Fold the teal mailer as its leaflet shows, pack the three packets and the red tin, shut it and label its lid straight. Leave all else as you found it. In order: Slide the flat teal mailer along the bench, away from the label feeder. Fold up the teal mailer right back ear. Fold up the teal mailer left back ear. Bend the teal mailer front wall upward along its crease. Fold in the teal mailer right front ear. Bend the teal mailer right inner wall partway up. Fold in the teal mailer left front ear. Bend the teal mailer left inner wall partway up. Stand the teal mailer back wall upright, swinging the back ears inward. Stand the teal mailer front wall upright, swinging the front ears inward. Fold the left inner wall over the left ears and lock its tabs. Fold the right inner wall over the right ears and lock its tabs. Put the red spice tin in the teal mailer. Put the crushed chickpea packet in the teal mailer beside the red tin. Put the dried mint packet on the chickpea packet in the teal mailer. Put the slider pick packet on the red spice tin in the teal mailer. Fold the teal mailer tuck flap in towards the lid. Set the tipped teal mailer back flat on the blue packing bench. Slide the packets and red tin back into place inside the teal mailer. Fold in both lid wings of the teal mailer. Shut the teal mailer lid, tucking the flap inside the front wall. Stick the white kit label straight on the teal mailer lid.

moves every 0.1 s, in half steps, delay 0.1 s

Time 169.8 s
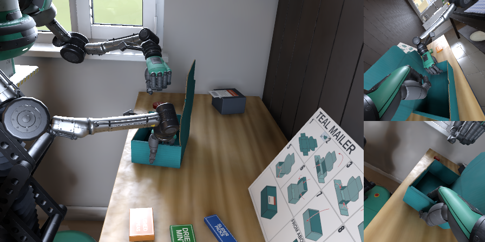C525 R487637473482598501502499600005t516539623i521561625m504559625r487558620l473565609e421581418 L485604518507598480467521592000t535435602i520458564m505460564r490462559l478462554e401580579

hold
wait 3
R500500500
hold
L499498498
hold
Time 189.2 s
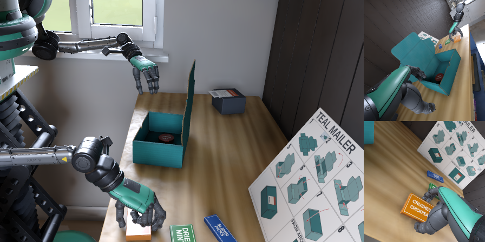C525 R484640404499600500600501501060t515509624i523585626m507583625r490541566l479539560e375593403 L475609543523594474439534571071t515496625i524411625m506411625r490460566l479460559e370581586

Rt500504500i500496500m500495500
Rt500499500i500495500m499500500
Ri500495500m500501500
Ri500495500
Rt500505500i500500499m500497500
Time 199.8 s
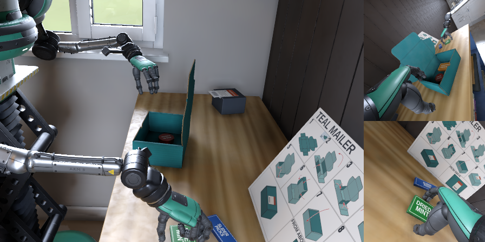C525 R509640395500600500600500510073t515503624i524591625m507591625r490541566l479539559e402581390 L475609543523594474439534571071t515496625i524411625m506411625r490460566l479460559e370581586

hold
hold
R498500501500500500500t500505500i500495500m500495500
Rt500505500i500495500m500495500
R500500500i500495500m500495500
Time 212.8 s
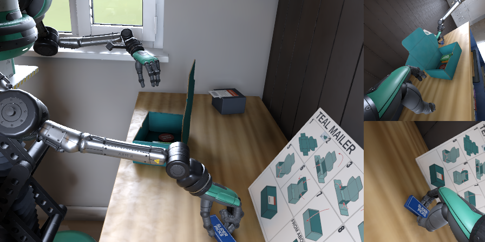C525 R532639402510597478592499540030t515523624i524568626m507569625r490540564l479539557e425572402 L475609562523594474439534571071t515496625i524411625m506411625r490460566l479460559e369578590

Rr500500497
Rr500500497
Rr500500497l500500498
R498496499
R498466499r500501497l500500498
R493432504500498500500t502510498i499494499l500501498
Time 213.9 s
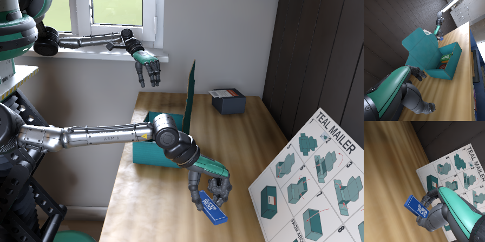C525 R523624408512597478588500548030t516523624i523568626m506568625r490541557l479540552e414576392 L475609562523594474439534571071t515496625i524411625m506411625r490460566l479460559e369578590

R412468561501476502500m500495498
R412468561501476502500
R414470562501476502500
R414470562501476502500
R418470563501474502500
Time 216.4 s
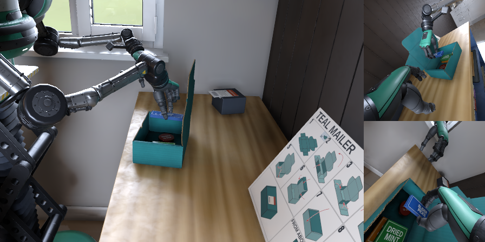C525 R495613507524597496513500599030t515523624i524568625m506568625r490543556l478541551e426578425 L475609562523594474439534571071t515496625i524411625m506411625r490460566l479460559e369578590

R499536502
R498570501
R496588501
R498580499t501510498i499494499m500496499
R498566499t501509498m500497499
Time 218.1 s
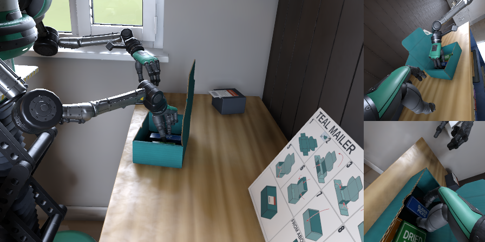C525 R495635508524597497513500599033t515520625i523568625m506569625r490543556l478541551e422582428 L475609562523594474439534571071t515496625i524411625m506411625r490460566l479460559e369578590

Rt500495499i500512500m500507500r500497503l501497503
Rt500497499i501513500r500498506l501498505
R500502500i501510500m500503500
Ri501507500r500500503l500500503
Rt500501500r500500502
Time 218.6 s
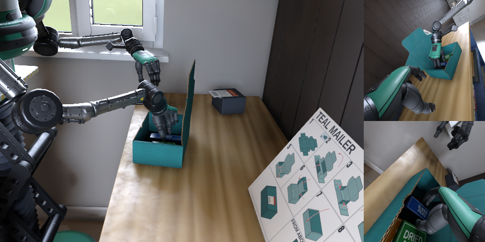C525 R495635508524597497513500599048t515515624i523579625m506577625r490540561l479539555e422582428 L475609562523594474439534571071t515496625i524411625m506411625r490460566l479460559e369578590

Ri501503501r500500502l500500502
Ri501501501r500500502
Ri501500501r500500502
R500496500i501499500r500500502l500500502
R500466500i501499500r500500502
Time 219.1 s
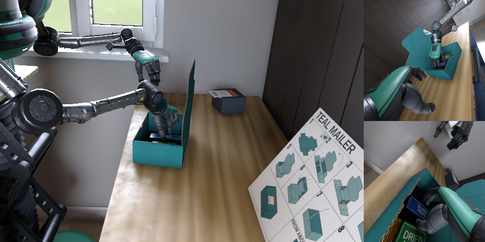C525 R495635508524597497513500599048t515516624i524581626m506577625r490540564l478539558e422582428 L475609562523594474439534571071t515496625i524411625m506411625r490460566l479460559e369578590

R500430500i500498500
R501408498i499497500
R497406495501502502500
R491414481507510504500
R482426463511520504500
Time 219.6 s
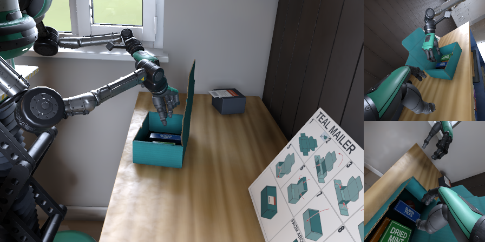C525 R495616507524597497515499599046t515516624i524578625m506577625r490540566l478539559e425579425 L475609562523594474439534571071t515496625i524411625m506411625r490460566l479460559e369578590

R473442450517528505500
R469456444519532508500
R468464442519532508500
R469464443519532506500
R469462443519534506500
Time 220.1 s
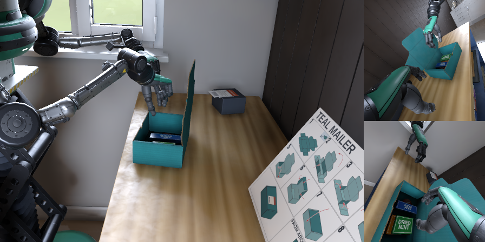C525 R487603494520598507540485591046t515516624i524578625m506577625r490540566l478539559e416584412 L475609562523594474439534571071t515496625i524411625m506411625r490460566l479460559e369578590

R469462443520534508500
R469464443519532508500
R470466447517530507500
R481478467511520504500
R493492488
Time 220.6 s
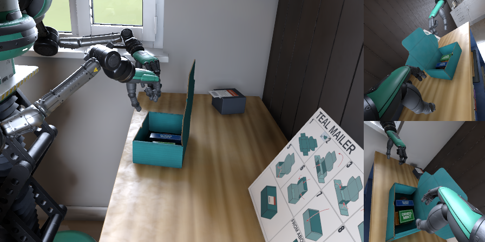C525 R480594481518597518563475574046t515516624i523578625m506577625r490540566l478539559e402587401 L475609562523594474439534571071t515496625i524411625m506411625r490460566l479460559e369578590

hold
hold
hold
hold
Le503516482
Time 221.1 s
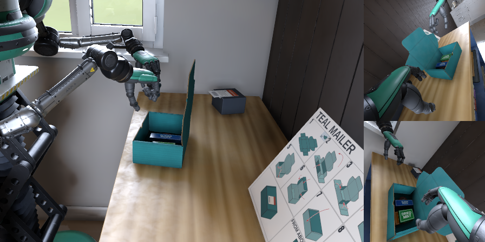C525 R480593480518597519565474571046t515516624i523578625m506577625r490540566l478539559e400588400 L475609562523594474439534571071t515496625i524411625m506411625r490460566l479460559e369578590

Le508536459
Le514548440
Le520548433
L502498501e525544430
Le528540429
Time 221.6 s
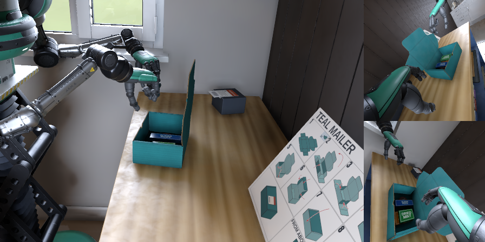C525 R480593480518597519565474571046t515516624i523578625m506577625r490540566l478539559e400587400 L475609562523594474439535571071t515496625i524411625m506411625r490460566l479460559e371586579

L499500502e532534428
Le534528431
Le525516453
hold
hold
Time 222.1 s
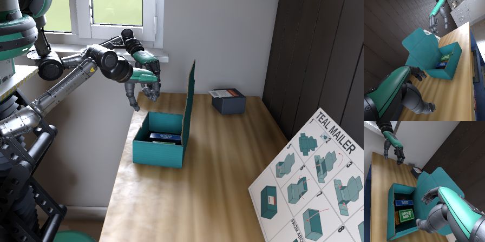C525 R480593480518597519565474571046t515516624i523578625m506577625r490540566l478539559e400588400 L475609562523594474439535571071t515496625i524411625m506411625r490460566l479460559e379594562

hold
B499506496
B497515490
B495527482
B493535476
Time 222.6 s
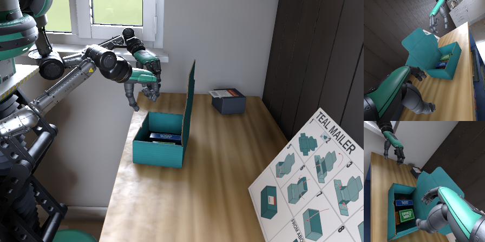C525 R479593480518596519567473570046t515516624i523578625m506577625r490540566l478539559e398587402 L476609563522594474440534572071t515496625i524411625m506411625r490460566l479460559e380594564

B492542472
B492544471
B492542472
B493537474
B494530479
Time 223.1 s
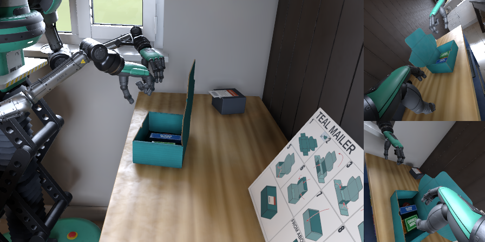C525 R474593493520597517573474563046t515516624i523578625m506577625r490540566l478539559e387587421 L479609576520594471448535578071t515496625i524411625m506411625r490460566l479460559e384594584

B496521486
B498509494
hold
hold
hold
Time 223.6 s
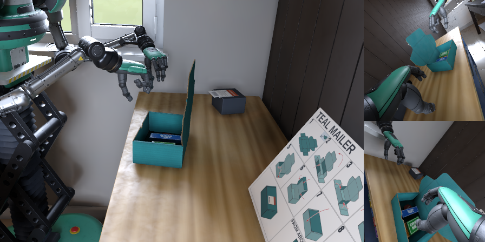C525 R473593496521597516575474560046t515516624i523578625m506577625r490540566l478539559e382587429 L480609579519594471450535580071t515496625i524411625m506411625r490460566l479460559e386594593

hold
hold
hold
hold
hold
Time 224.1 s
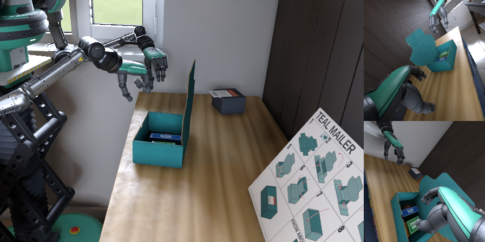C525 R473593496521597516575474560046t515516624i523578625m506577625r490540566l478539559e382587429 L480609579519594471450535580071t515496625i524411625m506411625r490460566l479460559e386594592

hold
Lt513492501i500492499m500497501r500500501
Lt542470495i501476494m500486500r500500515l500501503
Lt556444479i502462485m500464497r497481544l497495526
Lt542426461i502459477m499447482r493431550l489464544
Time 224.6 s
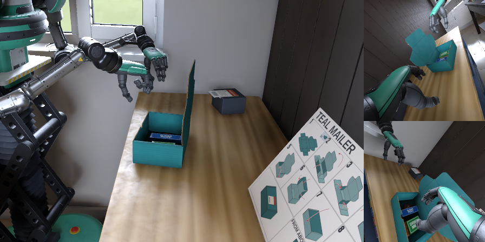C525 R473593496521597516575474560046t515516624i523578625m506577625r490540566l478539559e382587429 L480609578519594471450534580069t530488626i524402624m506406626r490460569l479461560e386594592

Lt501425453i501473482m498456481r493400518l478428529
Lt483450467i501486489m498473481r496418492l481426503
Li501492492m499489490l494452486
Lt492493496m500494494r500489491l499481486
Lt496498499m500497497r499494494l502492492
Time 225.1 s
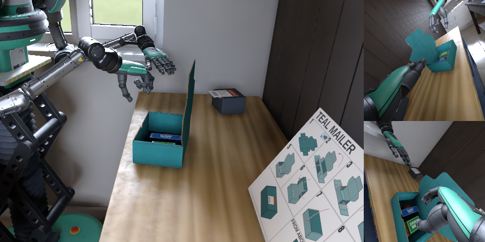C525 R473593496521597516575474560046t515516624i523578625m506577625r490540566l478539559e382587429 L480609578519594471450534580029t558398575i527358599m504349604r483361603l459383591e386594592

Rt513505501i501509500m500504501r500500501 Lt498499501i500497497r499495495
Rt539524495i502528496m500517503r500499513l501500504 Lt499499499l501498498
Rt552547480i503550484m499550496r496522546l498505525
Rt541564463i502552476m498566481r493573549l488538544
Rt506567454i501537476m498555475r492603516l484574529
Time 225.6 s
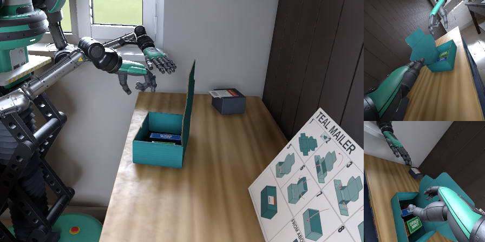C525 R473593496521597516575474560052t561546615i526616618m506610627r489546597l476538575e382587429 L480609578519594471450534580030t556396574i527356596m504346602r482355598l460377585e386594592

Rt487547465i500517486l484578501 Li500501500
Rt484524482i500506494r499540479l487549482
Rt493507495i500503497m500503496r500511491 Li500501500
Rt497502499r500504496l499505495
Rt498501500r500501498e494510519
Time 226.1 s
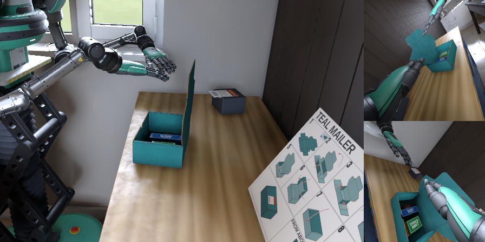C525 R473593496521596516575474560029t557603574i527643598m504652603r482644599l461621587e382587429 L480609578519594471450534580029t556396574i527357596m504346602r482355598l460377585e386594592

Rt498501501l500501499e490522541
Re486528554
Re489524551
hold
hold
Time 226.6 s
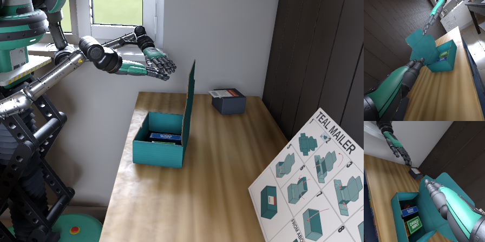C525 R473593496520596517575474560029t555604575i527644597m504653602r482645597l460623585e379592438 L480609578519594471450535580029t556396574i527357596m504346602r482355598l460377585e386594592

Rt500500499
hold
hold
R501492502501508498500 L502496488489492507500
R505486504503516497500 L503492478476484516500
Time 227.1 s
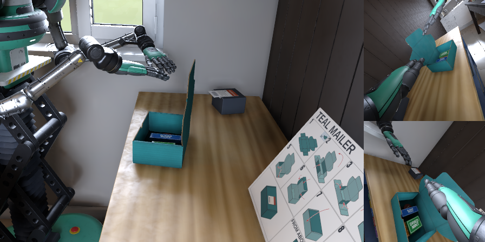C525 R473593496521597516576474560029t555604574i527644597m504653602r482645597l460623585e379593439 L480609578518594471450535579029t556396574i527357596m504346602r482355598l460377585e386594592

R505484506503520497500 L503492470471478520500e496506478
R505486506503520497500 L503492470471478520500e488502492
R505484506503518497500 L501492469471480518500e483500501
R506484506503518497500 L502492471471480518500e481500507
R505484506503520497500e501502511 L502494471471478520500e480502502
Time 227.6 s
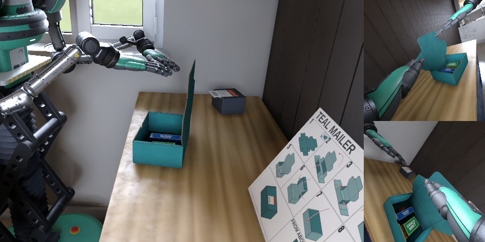C525 R474589497526595515584470546029t555604574i527644597m504653602r482645597l460623585e378594444 L481606570510586450430542558029t556396574i527357596m504346602r482355598l460377585e384595589

R505486506503520497500e504498499 L503494470471478520500e478500504
R505486504503520497500e506500502 L501492469471480518500e477500501
R505486504503518497500e505502512 L501492469473480519500e475500505
R505484506503518497500e508500509 L501492469471480518500e477500501
R506482508504520495500e513496500 L501494469471478518500e474498503
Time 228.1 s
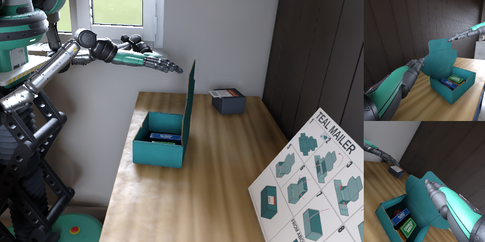C525 R476585498531594513590467529029t555604574i527644597m504653602r482645597l460623585e379594446 L482604561507572431414539533029t556396574i527357596m504346602r482355598l460377585e379595590

R506484506502520494500e512496502 L501494471471478520500e475502492
R505486506503518497500e514496502 L501494469471480520500e477502493
R507484504503518497500e519494500 L501494469471480518500e476500495
R509484505503520497500e520496504 L501494469471480518500e474498503
R511486505503520497500e522494505 L499494468471478518500e473498500
